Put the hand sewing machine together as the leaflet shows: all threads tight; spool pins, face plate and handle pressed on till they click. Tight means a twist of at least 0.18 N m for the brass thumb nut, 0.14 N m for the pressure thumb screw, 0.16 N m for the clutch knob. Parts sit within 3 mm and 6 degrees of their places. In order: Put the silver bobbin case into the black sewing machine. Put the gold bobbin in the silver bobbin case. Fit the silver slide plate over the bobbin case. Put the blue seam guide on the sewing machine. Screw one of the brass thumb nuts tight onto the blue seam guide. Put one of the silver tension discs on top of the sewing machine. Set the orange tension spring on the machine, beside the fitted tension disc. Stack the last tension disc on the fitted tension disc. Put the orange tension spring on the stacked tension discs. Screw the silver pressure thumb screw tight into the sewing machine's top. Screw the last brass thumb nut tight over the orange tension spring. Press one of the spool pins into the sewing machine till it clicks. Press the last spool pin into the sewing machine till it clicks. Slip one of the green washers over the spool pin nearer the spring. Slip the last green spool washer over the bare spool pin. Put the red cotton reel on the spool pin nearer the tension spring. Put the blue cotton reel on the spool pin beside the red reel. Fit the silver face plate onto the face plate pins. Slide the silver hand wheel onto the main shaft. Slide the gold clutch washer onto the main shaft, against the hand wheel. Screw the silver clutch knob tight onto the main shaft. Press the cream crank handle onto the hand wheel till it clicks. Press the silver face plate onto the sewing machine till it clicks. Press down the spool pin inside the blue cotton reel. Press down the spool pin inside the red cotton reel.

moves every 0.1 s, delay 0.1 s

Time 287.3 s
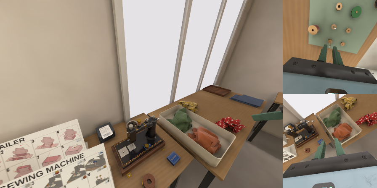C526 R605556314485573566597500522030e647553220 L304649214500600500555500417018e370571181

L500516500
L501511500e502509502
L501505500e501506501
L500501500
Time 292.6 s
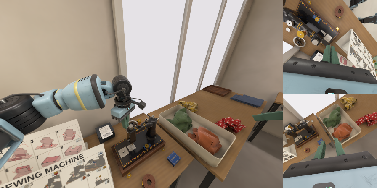C526 R605555314485573566597500522030e648553220 L483589336500600500449500414003e413544304

hold
hold
B501498500
B504492501
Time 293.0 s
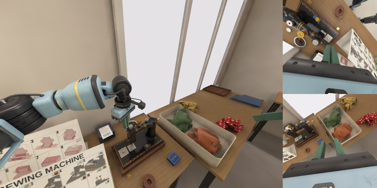C526 R605555314485573566597500522030e648553220 L483589336500600501449501414003e413544304

B508484503
B512477504
L503501502499500501500 B515472504
B516470504
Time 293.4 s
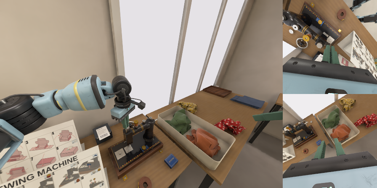C526 R605555314485573566598500522030e648553220 L483589336500600500449500414003e413544304

B515471505
B513475504
B510481503
B506488502
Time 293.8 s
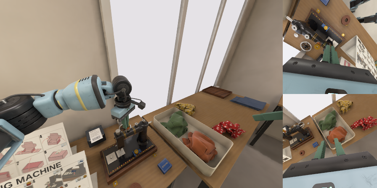C526 R605555314485573566597500522030e646553219 L483589336499600500449500414003e411544304

hold
hold
hold
hold
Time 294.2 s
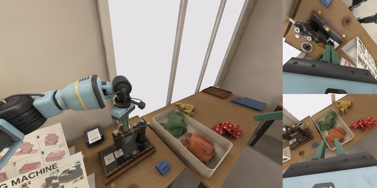C526 R605555314485573566597500522030e648553220 L483589336500600500449500414003e413544305

hold
hold
hold
hold
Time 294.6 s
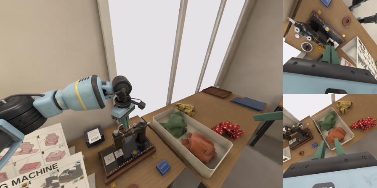C526 R605555314485573566597500522030e647553220 L483589336500600500449500414003e413544304

L508501510500507500500
L516502522500515500500
L519504533500522500500
L517505540501525499500
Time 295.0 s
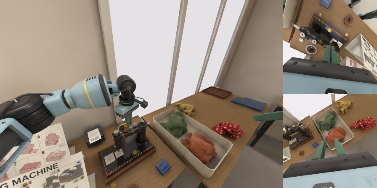C526 R605555314485573566598500522030e648553220 L487590342500600499436499423003e418544306

L511507534501523499500
L506508523501518500500
L502506513501510500500
L501502505
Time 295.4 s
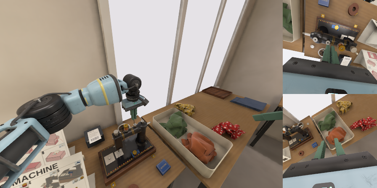C526 R605555314485573566597500522030e648553220 L492593355500600500416500446003e430546308

hold
L500500500
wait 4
L500500499
hold
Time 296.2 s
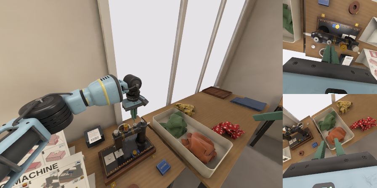C526 R605555314485573566597500522030e648553220 L492593356500600500415500447003e431546308

hold
hold
L501504501
L502507501
L502507501500501501500
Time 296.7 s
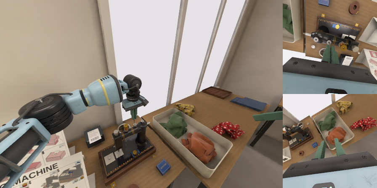C526 R605555314485573566597500522030e648553220 L492594356500600500415500447003e432547308

hold
L500501500
hold
hold
hold
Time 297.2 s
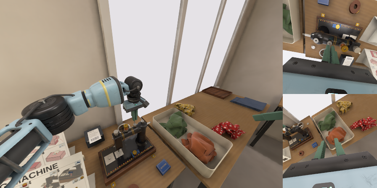C526 R605555314485573566597500522030e648553220 L493595356499600500415499448003e432547308

L500501501501500500500
L500504501
L500507500
L500505500
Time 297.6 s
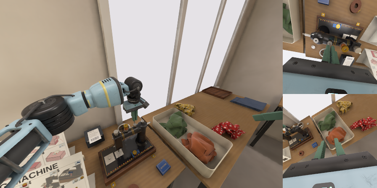C526 R605555314485573566597500522030e648553220 L493597356499600501415500448003e432548308

hold
hold
L499507500
L499512500
L499514500
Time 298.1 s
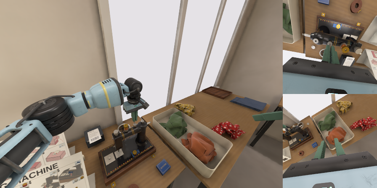C526 R605555314485573566597500522030e647553220 L493598356500600501415500448003e432549308

L499515500
L499514500
hold
hold
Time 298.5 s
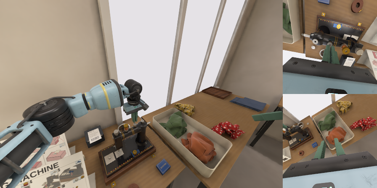C526 R605556314485573566597500522030e648553221 L493599357500600502415501448003e431549309

hold
L499506500
L500500500
L500498500
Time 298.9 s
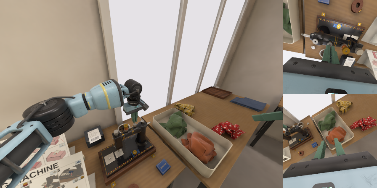C526 R605556314485573566597500522030e647553220 L493599356500600501415500448003e432549309

hold
hold
hold
hold
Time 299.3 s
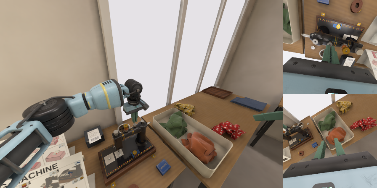C526 R605555314485573566597500522030e648553219 L493599356499600501415500448003e432549308

hold
L499498500500500500511
hold
hold
hold
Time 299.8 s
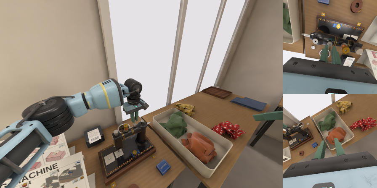C526 R605555314485573566597500522030e648553220 L492598356500600501415500448014e431549308

L501496500
L501485500
L496479496500499500500
L488480489500497500500
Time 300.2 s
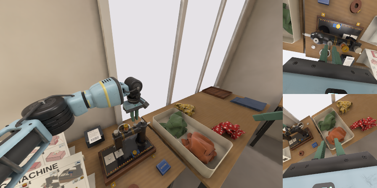C526 R605555314485573566597500522030e647553219 L493594356500600501415500447014e431546308

L476482480500495500504
L464485470499493500500
L456488463499492500500
L453490459500491500500
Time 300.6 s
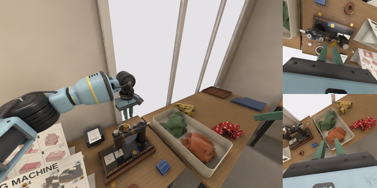C526 R605555314485573566597500522030e647553219 L480586346499600501420500440018e412543304

L453492458499490500500
L453493458499489500500
L453495458499489500500e449498466
L453496458499489500500
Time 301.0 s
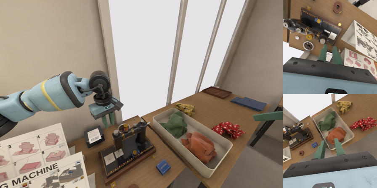C526 R605555314484573566597500522030e648553220 L459583328500600502430501429018e388543292

L452496457499487500500
L452497457499486500500
L453498457499486500500
L453500457499486499500
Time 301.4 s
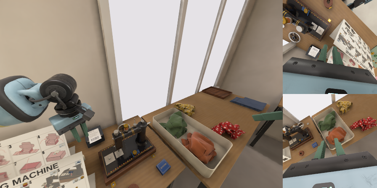C526 R605555314485573566597500522030e648553220 L441581312500600502443501418018e373544277

L453501457499485500500
L452502457498484500500
L452503457498483500500
L452505458499482500500
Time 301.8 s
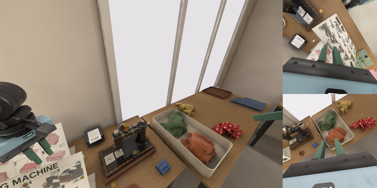C526 R605555314484573566597500522030e648553220 L417582291501600501466501406018e356549242

L453507458499482500500e493515421
L453508458499482500500e502518421
L453509459500482500500e512513422
L453511460500482501500e520498419
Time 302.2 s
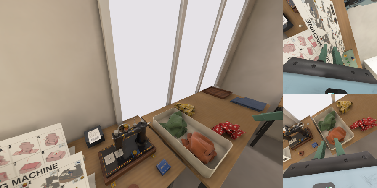C526 R605555314485573566597500522030e648553219 L396585272501600501493501400018e357555206

L453513461499482501500e528481424
L452514462499481501500e534474434
L451516463500481501500e533484448
L451519464500482501500e529497461
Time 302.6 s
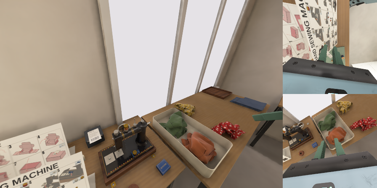C526 R605555314485573566597500522030e647553220 L375591255501600500522500402018e370547177

L451521465500483501500e523503471
L452524467500483500500e518505480
L452525469500483500500e512506487
L452528471499484501500e507507494
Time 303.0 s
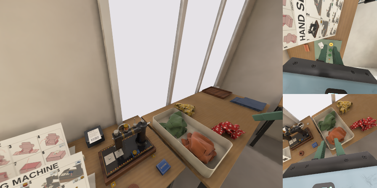C526 R605555314485573566597500522030e648553220 L354601240501600500547500412018e379549167

L451529474500484501500e501508499
L451531475500485501500e497510503
L451532477500486501500e492512507
L452534479500486500500e488513512
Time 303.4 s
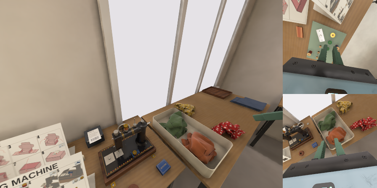C526 R605555314485573566597500522030e648553220 L332614228501600500566500425018e378553167

L452535481500486500500e485515517
L451536483500487501500e482517522
L452536486500488501500e480518527
L454535488500488501500e479519532
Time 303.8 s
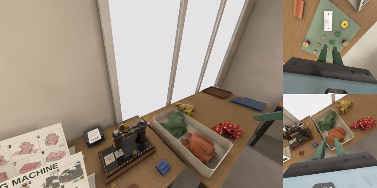C526 R605555314485573566597500522030e648553220 L311629219501600500580499440018e371560176

L460533490500490501500
L470527495500492501500
L481518499500495501500
L492508502
